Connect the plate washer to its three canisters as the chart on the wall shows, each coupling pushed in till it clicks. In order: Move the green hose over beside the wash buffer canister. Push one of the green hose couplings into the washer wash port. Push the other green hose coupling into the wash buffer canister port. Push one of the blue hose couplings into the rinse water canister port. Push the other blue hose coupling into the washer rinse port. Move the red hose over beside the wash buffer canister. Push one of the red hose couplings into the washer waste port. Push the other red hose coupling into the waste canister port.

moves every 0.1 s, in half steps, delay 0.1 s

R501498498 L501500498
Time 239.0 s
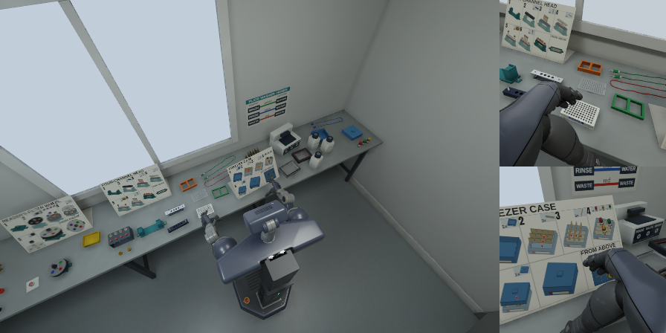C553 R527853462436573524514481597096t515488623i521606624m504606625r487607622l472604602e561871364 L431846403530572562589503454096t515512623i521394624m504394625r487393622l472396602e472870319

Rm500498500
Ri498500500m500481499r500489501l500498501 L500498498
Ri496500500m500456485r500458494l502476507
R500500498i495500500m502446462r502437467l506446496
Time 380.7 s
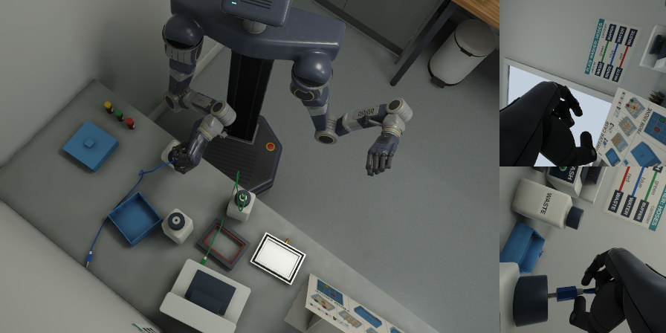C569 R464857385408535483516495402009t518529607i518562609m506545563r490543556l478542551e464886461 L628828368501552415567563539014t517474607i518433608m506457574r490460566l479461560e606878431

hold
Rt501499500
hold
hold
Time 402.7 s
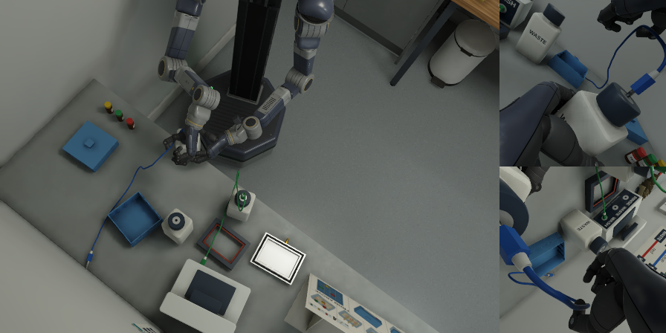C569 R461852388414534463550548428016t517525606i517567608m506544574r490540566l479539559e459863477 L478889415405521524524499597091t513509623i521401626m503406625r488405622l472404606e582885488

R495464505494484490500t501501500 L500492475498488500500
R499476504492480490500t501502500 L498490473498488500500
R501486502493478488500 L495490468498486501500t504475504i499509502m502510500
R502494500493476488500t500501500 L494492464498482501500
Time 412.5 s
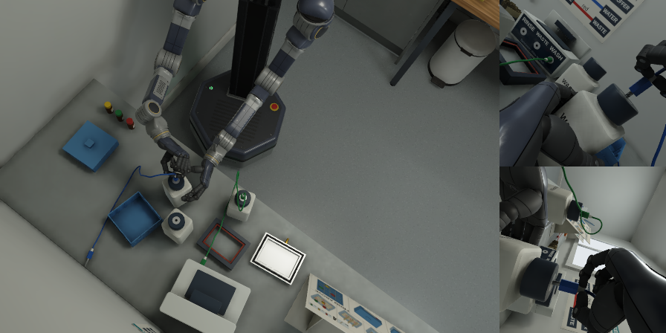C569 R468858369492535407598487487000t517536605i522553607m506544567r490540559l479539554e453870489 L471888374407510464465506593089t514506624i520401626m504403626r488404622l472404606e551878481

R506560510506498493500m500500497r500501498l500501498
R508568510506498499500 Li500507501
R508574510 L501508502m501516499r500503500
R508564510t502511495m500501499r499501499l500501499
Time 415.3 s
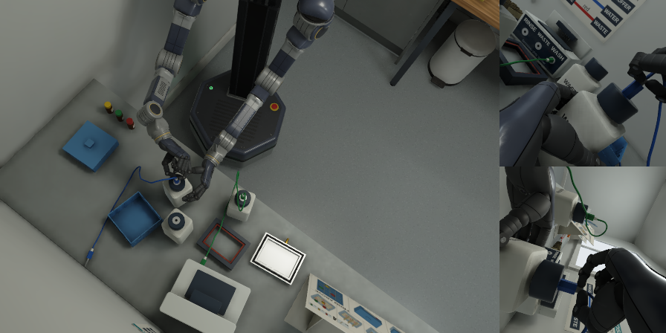C569 R468861369491536407599491486000t517538605i521556610m506545564r490542557l478541552e454871489 L471889373407510464464506593093t516511623i520402626m503404626r487405622l472409609e551879481

R500502500t501495502i499504497m500499507l500499503 L499502504t500498501i500499500m500499500r500499500l500499500
R500498500t501490502i499511498m500500506r500498506l501498507 L499500504t500500501i500497500m500497500r500497500l500498499
R501494504t501489502i499512499m500500503r500499504 L499498504500500500500t500501500i500497500m500496500r500496500l500497499
R502490519t501491501i499508500m500500502 L501500502t501500500i500496499m500496500r500495500l501496499
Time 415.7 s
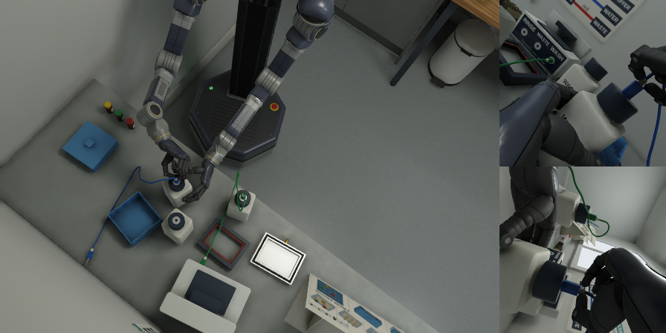C569 R468862369491537407599491486003t517533606i518560607m507544570r490542560l478540555e454871489 L471889373407510464464507593096t516514623i520400626m503402626r487404622l472409608e551879481

R504484538t500497500m500500504r500500502l500500502 Lt500507495i500489495m500487496r500484496l500485492
R505472557500500498500r500500502 Lt500511493i501487494m501486495r500484495l501480488
R503462566501502496500t500501499r500500502 Lt499507495m501489495l501485491
R491454566504506484500r500499501 L512498503t500501499r500495498l500494496
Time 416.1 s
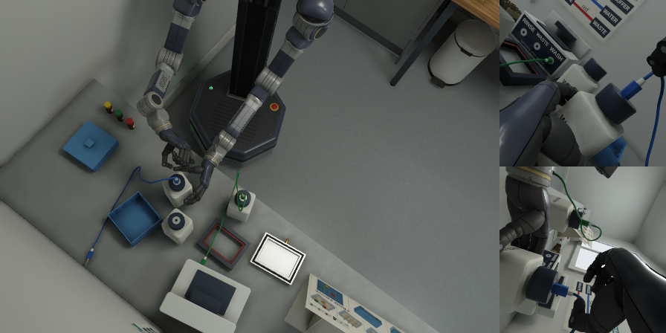C569 R468857378491537408599490486015t517526607i517568607m507544574r490541565l479539560e454874493 L471888373407510464464507593096t516522618i521388621m504388622r487387618l472393600e551879481

R474450558505510470500r500499501 L523490505t499498501i500499499l499497498
R461456554506514466500 L537480509t497498501
R452464555506514464500 L547470511t500499500
R446468555504514464500 L547450511t501500500
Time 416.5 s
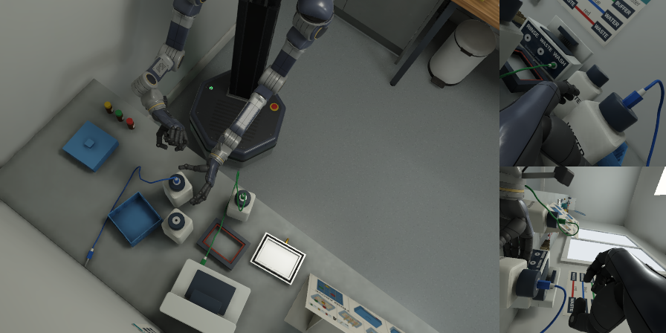C569 R462848391491542410593471477014t517527606i517568607m506544574r490540566l479539560e454877500 L477885374407510464464506593096t514520618i521386619m504385620r487385617l472388597e554880483

R442472556506514466500e495508530 L541430510
R439474558506514466500e494506527 L531412509
R437476557506514466500 L521400507
R438478555506514466500 L511394505
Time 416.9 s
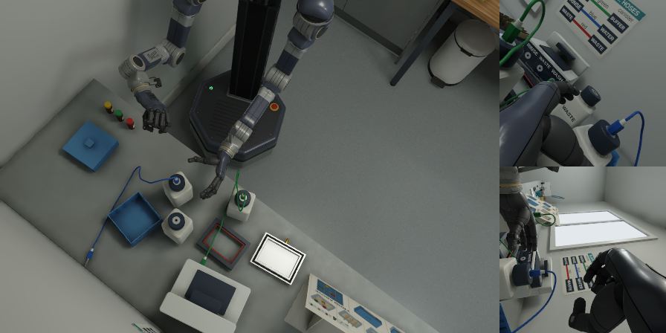C569 R449842404494548412579449466014t517527606i517568607m506544574r490540566l479539560e454879506 L485869376407510464464506593096t515520618i521386619m504385620r487384617l472388597e560882486

R441478552506514464500 L505392503
R444480548506514464500 L511394505498500500500
R448482545506514466500 L522398509497500497500
R458484538505514468500 L543408516492502492500
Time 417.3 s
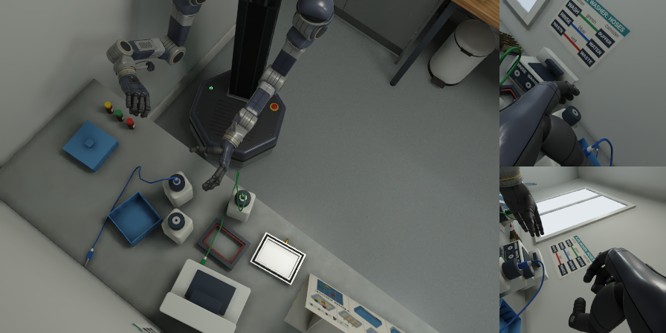C569 R435838415498553415558432456014t517527606i517568607m506544574r490540566l479539560e454880510 L487846377407511464464507593096t515520618i521386619m504385620r487384617l472388597e555880483

R469488528504512472500 L562420525487502485500
R481492518503508480500 L573438529482504479500
R493496511501506486500 L577456532479504475500
R499498504 L575472532477504474500
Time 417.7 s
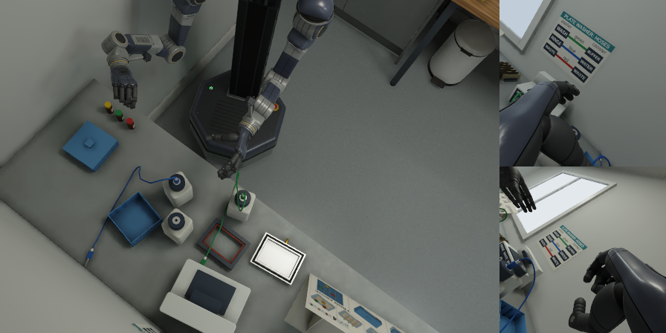C569 R429836420502555417541423450014t517527606i517568607m506544574r490540566l479539560e454881511 L501830382409519464468522592096t515520618i521386619m504385620r487384617l472388597e557880480

L571482529475504474500
L568490526477504474500
L563492527477506474500
L562494527478506472500
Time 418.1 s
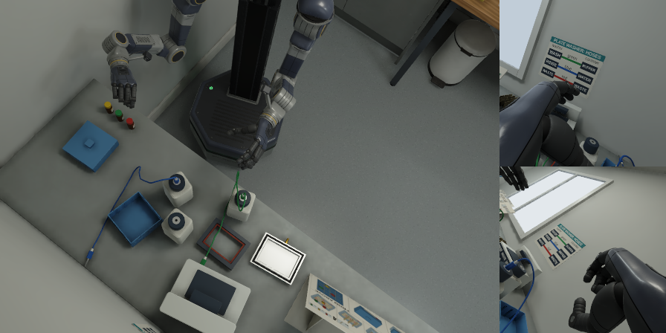C569 R429836420503556417539423450014t517527606i517568607m506544574r490540566l479539560e454881511 L514827387412529462476541588096t515520618i521386619m504385620r487384617l472388597e565882481

L562498527478504472500
L560500526477504474500
L560502526477504474500
L562504527478504472500
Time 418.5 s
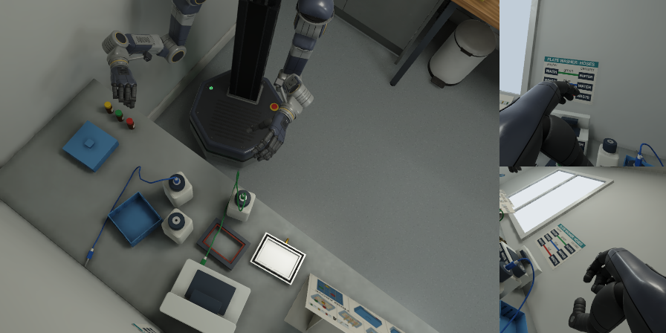C569 R429836420502555417539423450014t517527606i517568607m506544574r490540566l479539560e454881511 L529827393419541459491561579096t515520618i521386619m504385620r487384617l472388597e571884483

L563504527478504472500
L567502528477504474500
L571504531477504474500
L580506535478504472500
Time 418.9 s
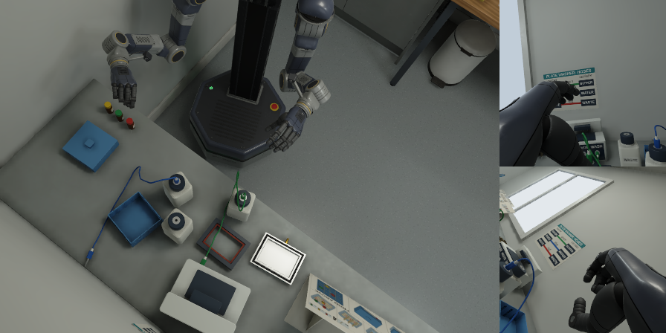C569 R429836420502555417539423450014t517527606i517568607m506544574r490540566l479539560e454881511 L542828398426549454505573569096t515520618i521386619m504385620r487384617l472388597e574885486

L588506537479504475500
L588506537482504479500
L583506534489502485500
L564504525494502492500
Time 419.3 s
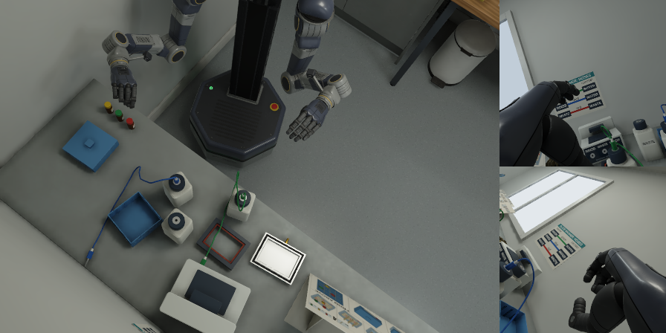C569 R429836420502555417539423450014t517527606i517568607m506544574r490540566l479539560e454881511 L561830406435554447521580556096t515520618i521386619m504385620r487384617l472388597e577885486

L541502516
L521502509
hold
hold
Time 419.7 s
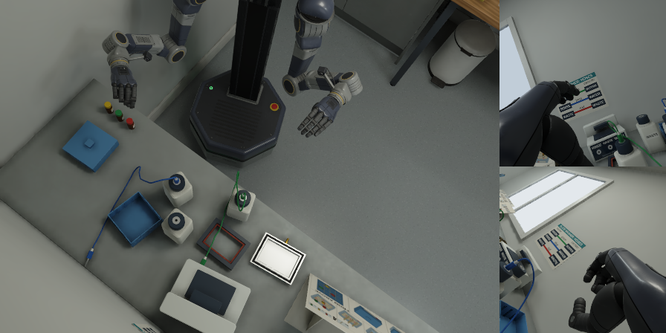C569 R429836420502556417539423450014t517527606i517568607m506544574r490540566l479539560e454881511 L571831410436554446524581553096t515520618i521386619m504385620r487384617l472388597e579884484

hold
R501494502 L500496502
R501482502e498484500 L500484502e502486499
R500468502e500468500 L501468502e502468500
R500456502e498458500 L501454502e501458496
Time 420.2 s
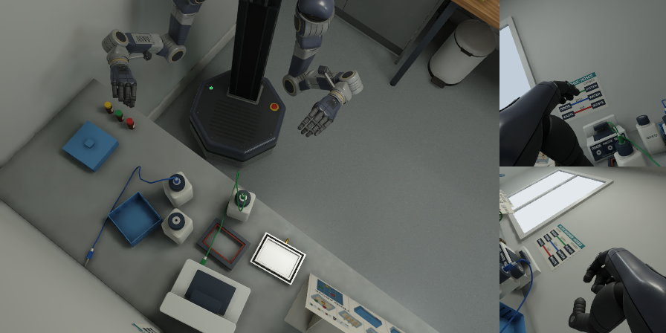C569 R429833420502556417539423450014t517527606i517568607m506544574r490540566l479539560e454880511 L570828410436555446524581554096t515520618i521386619m504385620r487384617l472388597e579883484

R501448502e493456496 L501446502e503456486
R501452502e495458497 L500452502e502458490
R501460502e500460498 L500462502e500460500
R501460502e500460500 L501462502e500460502
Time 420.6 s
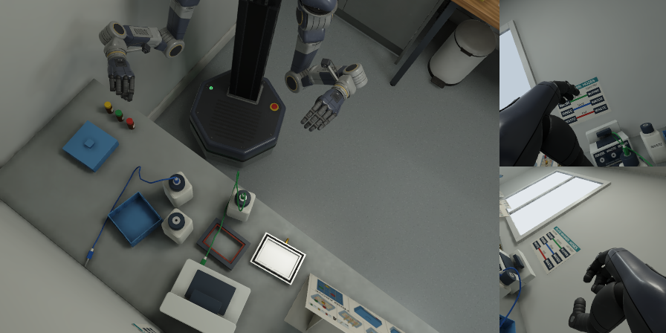C569 R429823420502556417539423450014t517527606i517568607m506544574r490540566l479539560e453870511 L570818410436555446524581554096t515520618i521386619m504385620r487384617l472388597e580874482

R501460502e500460500 L501460502e500460500
R500460502e500460500 L501460502e500460500
R500460502e500460500 L500460502e500460500
R501466502e503462503 L500468502e498462508
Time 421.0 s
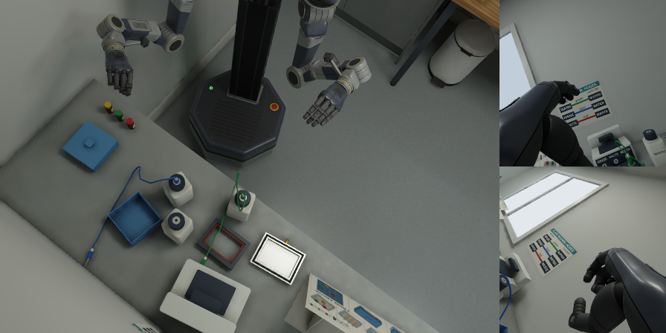C569 R429815420502556417539423450014t517527606i517568607m506544574r490540566l479539560e453861511 L571810410436555446524581554096t515520618i521386619m504385620r487384617l472388597e580865482

R501482502e509474506 L501482502e497472514
hold
hold
hold
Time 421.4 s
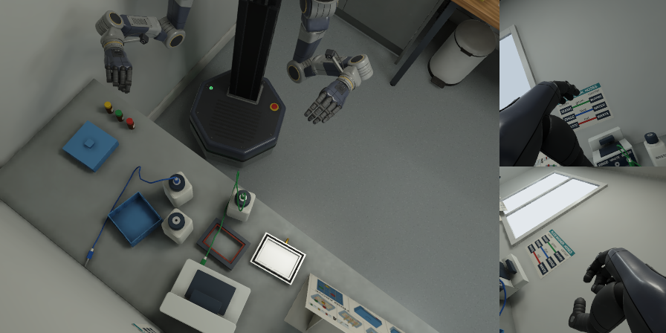C569 R429811420502555417539423450014t517527606i517568607m506544574r490540566l479539560e454856512 L571806410436555446524581554096t515520618i521386619m504385620r487384617l472388597e579859484

L500498502
hold
B502500503
B509502511
